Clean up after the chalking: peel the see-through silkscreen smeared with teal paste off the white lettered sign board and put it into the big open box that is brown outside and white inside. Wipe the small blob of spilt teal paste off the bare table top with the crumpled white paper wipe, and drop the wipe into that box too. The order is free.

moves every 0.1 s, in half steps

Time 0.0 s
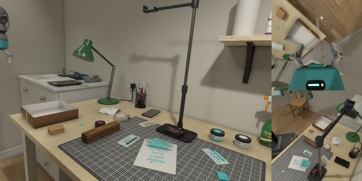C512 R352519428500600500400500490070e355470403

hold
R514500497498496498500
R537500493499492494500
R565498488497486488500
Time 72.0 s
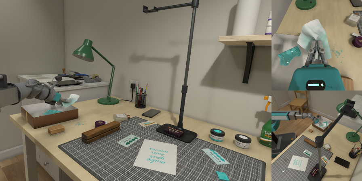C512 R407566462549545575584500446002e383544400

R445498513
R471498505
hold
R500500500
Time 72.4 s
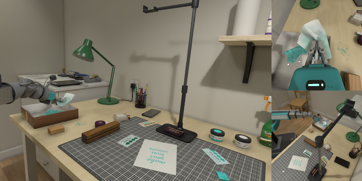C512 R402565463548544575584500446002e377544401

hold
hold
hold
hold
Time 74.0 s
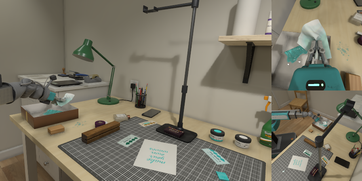C512 R402565463548544575584500446002e377544401

hold
hold
hold
hold
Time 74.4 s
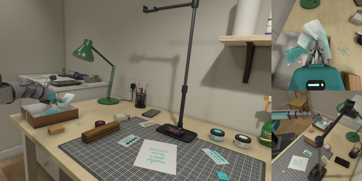C512 R402565463548544576584500446002e377544401

hold
hold
hold
hold
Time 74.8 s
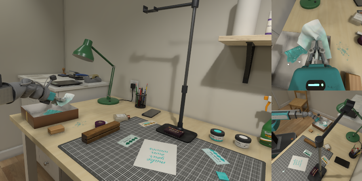C512 R402565463548544575584500446002e377544401

hold
hold
hold
hold
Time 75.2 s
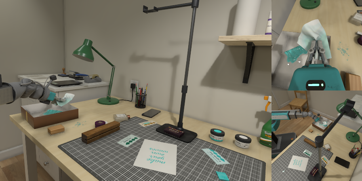C512 R402565463548544575584500446002e377544401

hold
hold
hold
hold
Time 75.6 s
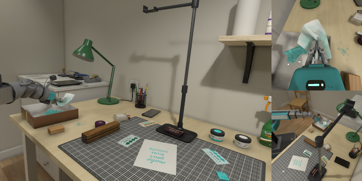C512 R402565463548544575584500446002e377544401

hold
hold
R517500494
R538500485
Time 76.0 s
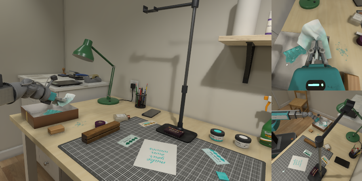C512 R404565462548545575584499446002e378544401

R560502478500502502500
R575504473
R579506471499500508500
R575508473502498516500
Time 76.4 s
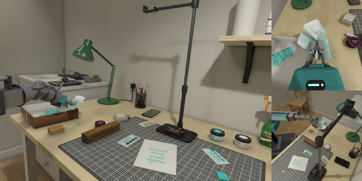C512 R420567457546547575584504446002e391544396

R558512479504496522500
R540516486504496526500
R529514489503496530500
R525512490501496528500
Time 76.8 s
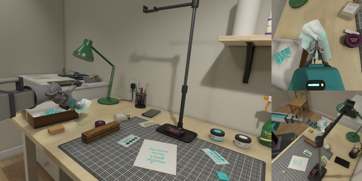C512 R429570454533553578583523449002e404544392

R519510494500496522500
R510506497501498514500
R504502498
hold
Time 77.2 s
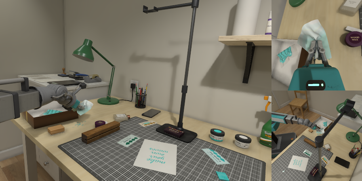C512 R431571453527555579582530450002e410544391

hold
R500506500
R500518500e502520498
R500534500e502534498
